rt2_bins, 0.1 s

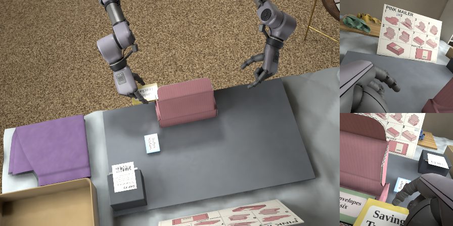R 411 -303 804, 4 41 -91, 99 -16 -3, 47, tips 14 4 124, 24 88 126, 5 45 63, -12 43 56, -28 40 51. L 478 84 842, -2 -77 -64, -100 -3 7, 50, tips 15 -2 124, 24 -91 126, 5 -43 75, -11 -40 66, -27 -38 60. Base. Camera 1310 -291 2216, -49 4 -87, 24 97 -9

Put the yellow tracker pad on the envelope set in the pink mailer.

0 129 147 127 128 128 128 171 128 128 128 128 128 128 128 128 128 128 128 128 128 128 128 128 128 128 128 128 128 122 128 128 128 128 128 128 128 128 128 128 128 128 128 128 128 128 128 128
